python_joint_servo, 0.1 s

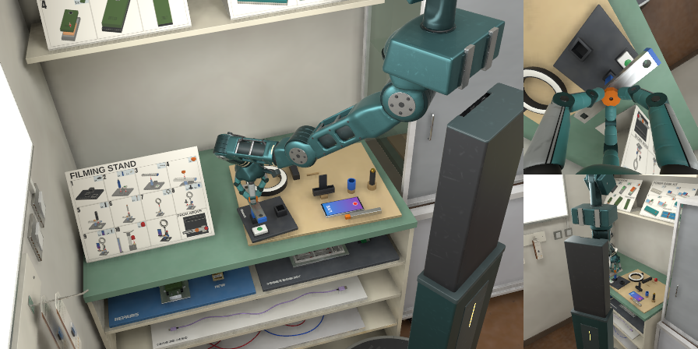R joints -18 43 38 -35 -100 -64, 555 86 135, -1 0 -100, 17 99 0, 23, tips 0 -20 152, 18 10 152, -16 9 152. Torso joints 830. Base. Camera -513 991 1375, 58 -51 -64, -71 -70 -7
arm.servo_j([-0.306, 0.753, 0.669, -0.615, -1.754, -1.109])
arm.gripper.move(0.023)
arm.move_thumb(0.000, -0.020, 0.152)
arm.move_index(0.018, 0.010, 0.152)
arm.move_middle(-0.016, 0.009, 0.152)
torso.move(0.830)
base.move(0.000, 0.000, 0.000)

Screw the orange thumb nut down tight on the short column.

arm.servo_j([-0.306, 0.763, 0.653, -0.616, -1.754, -1.109])
arm.gripper.move(0.008)
arm.move_thumb(0.001, -0.001, 0.143)
arm.move_index(-0.002, -0.003, 0.140)
arm.move_middle(0.005, 0.001, 0.141)
